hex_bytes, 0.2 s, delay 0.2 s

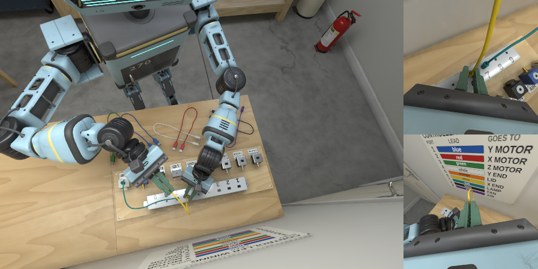R -41 638 58, 62 50 -60, -69 -1 -73, 3. L 23 900 56, -32 74 -59, -87 2 50, 13. Base. Camera 1847, 8 94 33, 100 -9 0

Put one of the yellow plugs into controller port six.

800800800800800800FF881C8027E6804812803FFF800800800
